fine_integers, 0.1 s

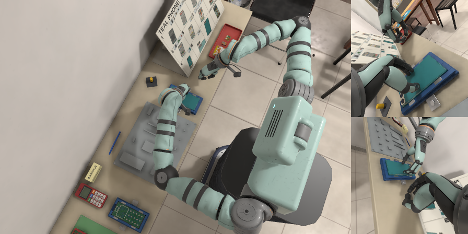R 414 -251 66, 0 1 -100, 80 60 0, 0, tips 14 31 90, 15 48 92, 5 37 62. L 477 -140 36, 0 0 -100, 0 100 0, 31, tips 13 -18 104, 20 -61 105, 5 -61 105. Base. Camera 307 298 1257, 13 -26 -96, -91 -42 0
41394,-25104,6604,-13950,-28120,-85,0,1439,3097,9039,1543,4780,9152,543,3697,6200,47745,-14001,3625,-59,-31391,-11,3063,1290,-1773,10416,1979,-6111,10543,539,-6081,10543,0,0,0

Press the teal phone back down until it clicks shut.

41406,-25093,6608,-13951,-28123,-77,0,1448,3082,9088,1559,4754,9164,536,3700,6190,47763,-14001,3057,-50,-31387,-7,3106,1304,-1744,10418,2062,-6145,10542,535,-6115,10567,3,-1,1
